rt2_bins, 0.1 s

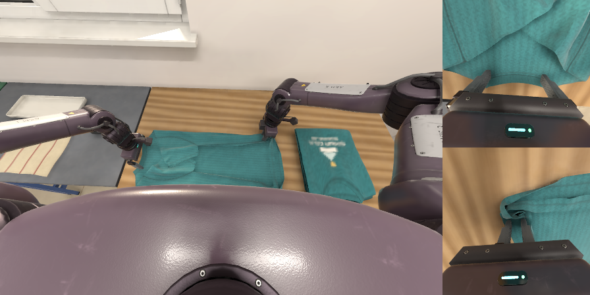R 504 -199 21, 0 1 -100, -100 2 0, 20. L 376 384 14, 1 0 -100, -100 2 -1, 109. Base. Camera 117 3 667, 44 2 -90, 4 -100 0

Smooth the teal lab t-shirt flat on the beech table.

0 128 123 128 128 128 128 209 128 128 128 128 128 128 1 128 128 128
